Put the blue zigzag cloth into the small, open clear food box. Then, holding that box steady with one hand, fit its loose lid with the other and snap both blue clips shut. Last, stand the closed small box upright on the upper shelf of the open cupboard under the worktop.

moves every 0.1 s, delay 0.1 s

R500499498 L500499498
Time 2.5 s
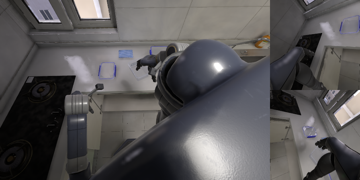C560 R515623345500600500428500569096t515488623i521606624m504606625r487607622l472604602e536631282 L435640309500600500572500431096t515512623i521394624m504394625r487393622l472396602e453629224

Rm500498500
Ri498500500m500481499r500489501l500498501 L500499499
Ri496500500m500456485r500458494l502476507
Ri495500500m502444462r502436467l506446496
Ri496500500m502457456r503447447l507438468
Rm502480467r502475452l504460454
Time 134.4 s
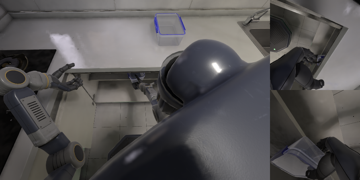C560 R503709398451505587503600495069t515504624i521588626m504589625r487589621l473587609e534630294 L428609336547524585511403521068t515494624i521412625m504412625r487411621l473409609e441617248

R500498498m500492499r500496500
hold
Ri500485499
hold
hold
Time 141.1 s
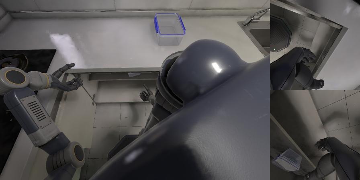C560 R519698363451507587503600494089t515495624i521599626m504598625r487599621l472599605e512628260 L428609337547524585511403521068t515494624i521412625m504412625r487411621l473409609e441617247

R504498489500498500500
R502499496
hold
hold
hold
hold
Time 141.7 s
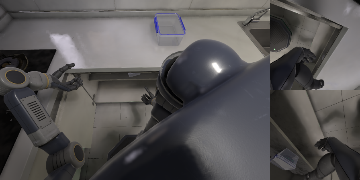C560 R521697358449507586503600494089t515495624i521599626m504598625r487599621l472599605e510627258 L428609336547524585511403521068t515494624i521412625m504412625r487411621l473409609e441617247

R500500500
R500500501
hold
hold
hold
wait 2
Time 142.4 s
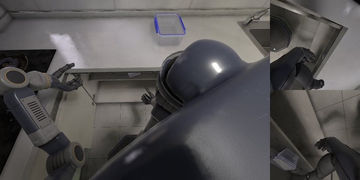C560 R521697358449507586503600494089t515495624i521599626m504598625r487599621l472599605e510627258 L428609336547524585511403521068t515494624i521412625m504412625r487411621l473409609e441617247

hold
hold
hold
hold
hold
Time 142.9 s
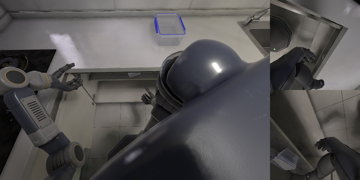C560 R521697358449507586503600494089t515495624i521599626m504598625r487599621l472599605e510627258 L428609336547524585511403521068t515494624i521412625m504412625r487411621l473409609e441617247

done
